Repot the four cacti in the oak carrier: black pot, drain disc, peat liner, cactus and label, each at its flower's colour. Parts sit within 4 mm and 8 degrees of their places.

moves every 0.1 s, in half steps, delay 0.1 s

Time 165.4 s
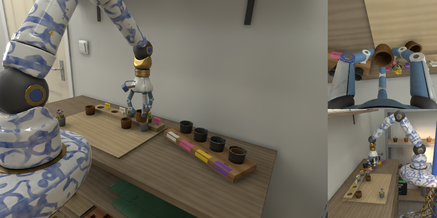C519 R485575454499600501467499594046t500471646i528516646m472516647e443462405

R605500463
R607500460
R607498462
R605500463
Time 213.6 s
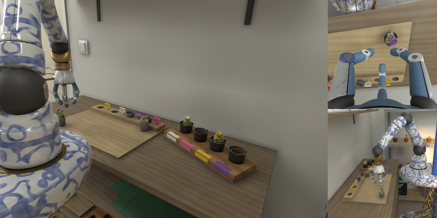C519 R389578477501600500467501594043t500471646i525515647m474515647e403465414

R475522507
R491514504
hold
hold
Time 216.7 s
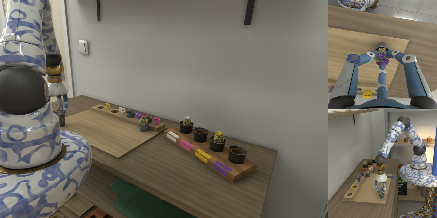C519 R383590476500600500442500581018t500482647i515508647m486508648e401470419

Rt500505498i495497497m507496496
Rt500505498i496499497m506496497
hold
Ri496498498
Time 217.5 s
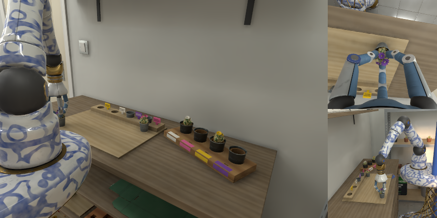C519 R383589476500600500442500581017t500482646i514508646m487508647e401470419

R500458500
R502454500
R506448497
R513444494
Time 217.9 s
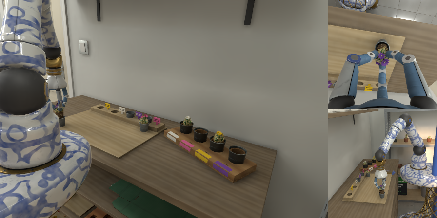C519 R383579475500600500442500581017t500482646i514508646m487508647e403465414

R536442487498502500500
R561444479
R584454471500502500500t500505498i495497498m506496497
R597466464500502500500
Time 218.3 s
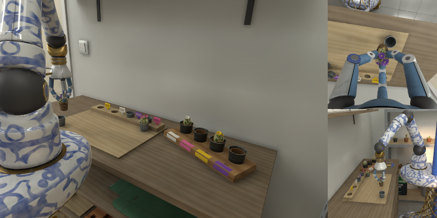C519 R395568471500600500443500582017t500482646i514508646m487508647e410459405

R603476463498504500500
R605482463498504500500m506495497
R607490462500504498500
R607494462500504498500t500504498i496498498m505496497
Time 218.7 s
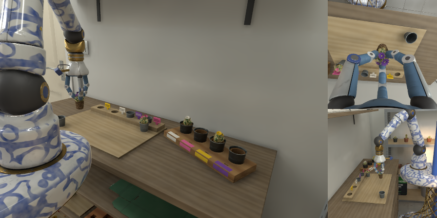C519 R417564464499600501445499583017t500482646i514508646m487508647e417454396

R607496462498506498500i495498497
R605498463498506500500t500505498m506496497
R605500461500506500500i495497498
R605500463500504498500
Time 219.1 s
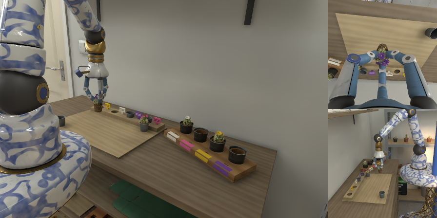C519 R440564456499600501448499586017t500482646i514508646m487508647e423453391

R605500463500504498500
R605498465500506498500
R605498463498506498500t500504499i496498498m505496498
R605500463498506498500i495498498e523506512
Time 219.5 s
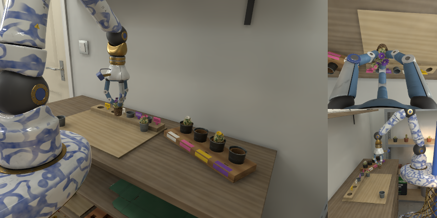C519 R462563448499600500451500587017t500482646i514508646m487508647e428453391

R605502463500506500500t500505498m506495497
R605500463500506500500i495497498
R607498462500506498500i496497498m505496497
R607498462500506498500t500504498i497498498
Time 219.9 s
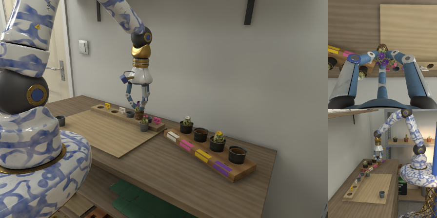C519 R485564440499600500455499589017t500482647i514508647m487508647e435455394

R605500463500506498500i496497498
R605500463500506498500
R605500463500506498500m505496498
R605500463500506498500t500505498
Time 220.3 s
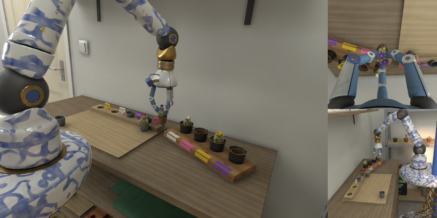C519 R507564432499600500459500591017t500482646i514508646m487508647e446460397

R605500463500506498500i495497498
R605498465m506496497
R605498465500504498500e563542511
R607500462500506498500e567548508
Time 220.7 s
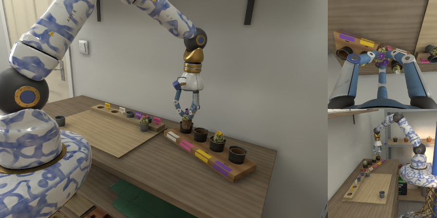C519 R530564424499600500462500593017t500482646i514508646m487508647e460467400

R607500462e571552501
R605500463502504498500e574556495
R605500463502504498500
R603504465500504498500
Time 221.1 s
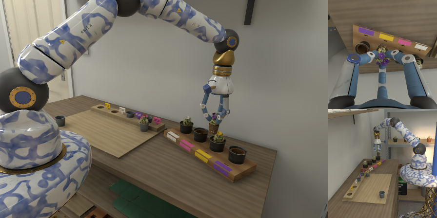C519 R552564416499600500465500594017t500482646i514508647m487508647e476480399

R590516469
R571530477
R544532486
R519528494
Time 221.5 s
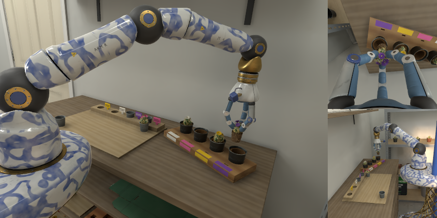C519 R568569411499600500466500594017t500482646i514508647m487508647e489495395

R504518499i496498498m504496497
Rt500504499m504496498
R502502500500502500500
Ri497498498
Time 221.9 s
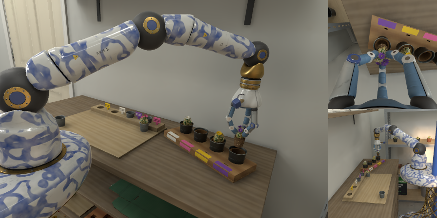C519 R568571410500600500466500594017t500482647i514508646m486507647e489497395

Rt500504498
hold
hold
R502514502
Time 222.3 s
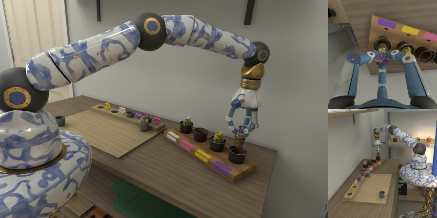C519 R568571410500600500467500594017t500482646i514508646m486507647e489497395

R504532501
R504550499
R502556500
R500548500
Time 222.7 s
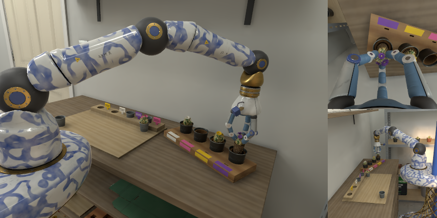C519 R569581410499600500467500594017t500482646i514508646m486507647e491501395

R500532500t500503499i498498499m504497498
R498516500t500501500i499499500m501499500
Rt500499500i501500500m499500500
Rt500499500i501501500m499501500
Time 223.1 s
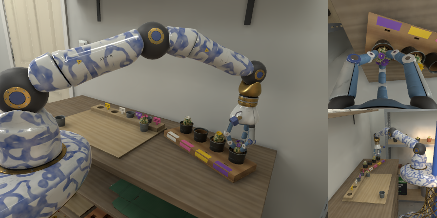C519 R569585411500600500467500594019t500481647i515508647m486508648e492502396

Rt500498500i502501500m498501500
Rt500498500i502502500m498501500
Rt500494500i505503500m494503500
Rt500494500i506504500m493505499
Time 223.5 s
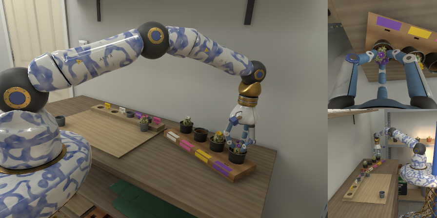C519 R569585411500600500467500594025t500478647i517510646m483509648e491502396

Rt500496500m494504499
hold
hold
hold
R500484500
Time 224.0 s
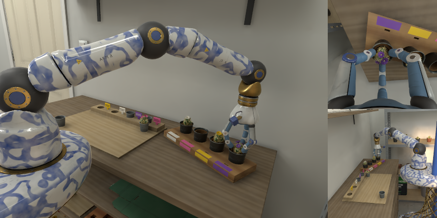C519 R569585411500600500467500594036t500474647i522513647m477513647e491502396

R496468501t500498500i503501500m498501500
R482456511t500497500i504502500m497502500
R464456525500502500500i503502500
R441464543500504500500
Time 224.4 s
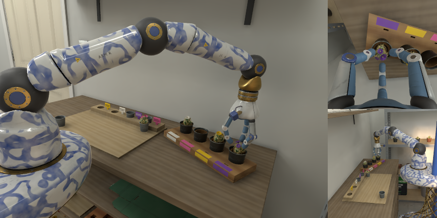C519 R567579412500600500467500594041t500472647i525514647m476514647e488495397

R422474555500506500500e438434538
R411482561500508500500
R408488563500510500500
R410494563500512502500
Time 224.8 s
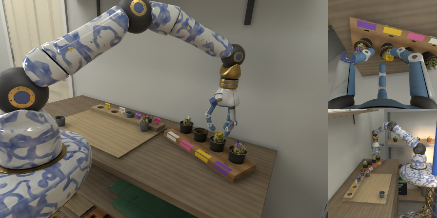C519 R550574424501600500472500596043t500471647i525515647m474515647e474482404

R410498563500512502500
R410500565500512502500
R408500565500512500500
R410498563500512500500
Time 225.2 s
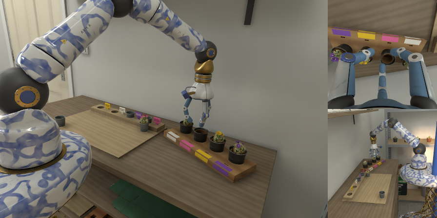C519 R531573438500600500481500598043t500471647i525515647m474515647e461474409

R410500563500512502500e443482524
R410500565500512502500
R410502565498512502500
R410504563500512500500
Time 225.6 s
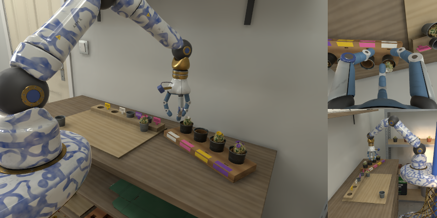C519 R512573451501600500490500599043t500471647i525515647m474515647e449471414

R410506563500510500500
R410508563500510502500
R414514562500508502500
R424520554500506500500
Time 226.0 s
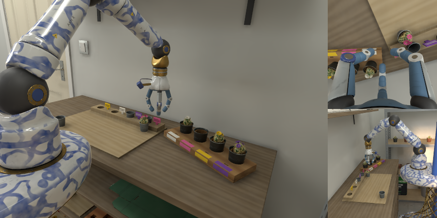C519 R493575465500600500498500600043t500471647i525515647m474515647e440470418

R437524544500506500500e466512526
R459526530
R479524516
R491514506
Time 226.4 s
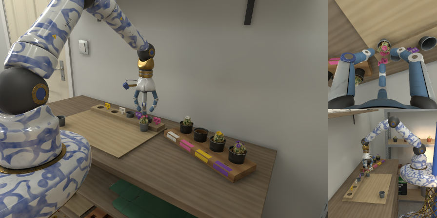C519 R481580473500600500501500600043t500471647i525515647m474515647e435473423

R496506501
hold
hold
hold
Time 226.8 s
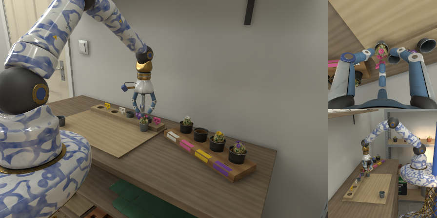C519 R480582473500600500501500600043t500471647i525515647m474515647e435473423

R502512500
R502524500
R502530500
R502528500
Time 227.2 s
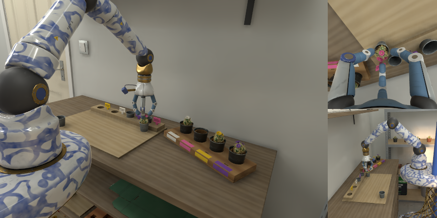C519 R480586473500600500501500600043t500471647i525515647m474515647e436475425

R502526500
R502520500
R500510500
hold
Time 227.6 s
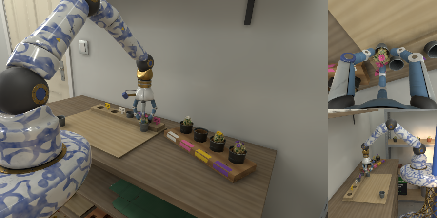C519 R481590473500600500501500600043t500471647i525515647m474515647e437477426

hold
Rt500504500i498498500m503498500
Rt500506500i496497500m504497500
Rt500506500m504497500
Rt500506500i496498500m505497500
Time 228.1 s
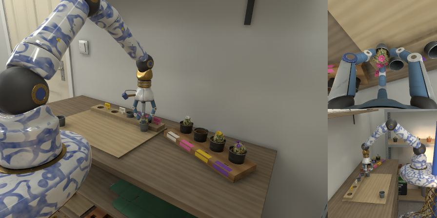C519 R481590473500600500501500600034t500476647i523513647m478513647e437476426

Rt500506500i496498500m505498500
Rt500506500i496498500m505498500
Rt500506500i496498500m505497500
Rt500506500i496497500m505497500
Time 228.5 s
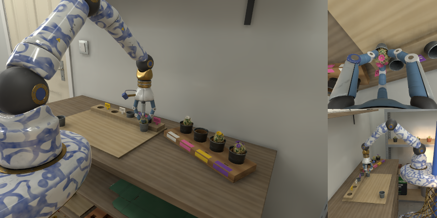C519 R481590473500600500501500600023t500483647i518511647m483510647e437476426

Rt500506500i496497500m505497500
Rt500501499i495497500m500500499
Ri495498500
Rt500506497i496498498m506496497
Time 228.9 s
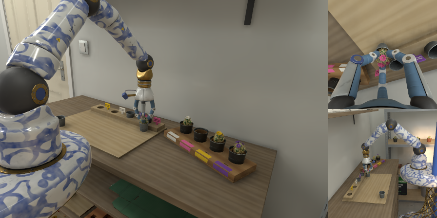C519 R481590473500600500501500600019t500484647i515508647m483510647e437476426

hold
hold
R500486500
R500472500
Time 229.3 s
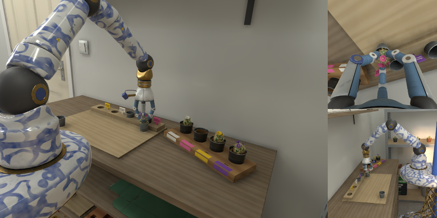C519 R481589473500600500501500600017t500486647i515509647m485510647e437476426

R500460500m506495497
R500456500
R502452498
R506448497i496497498
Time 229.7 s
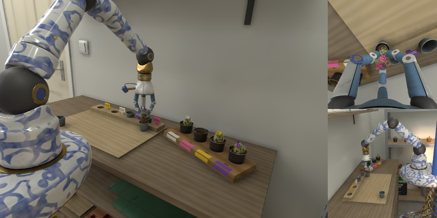C519 R481580473500600500501500600017t500486647i515509647m485510647e435472422

R521442490500498500500
R538438483500496500500
R562444474500492500500i495497497m507494497
R579458467500490500500i494497497
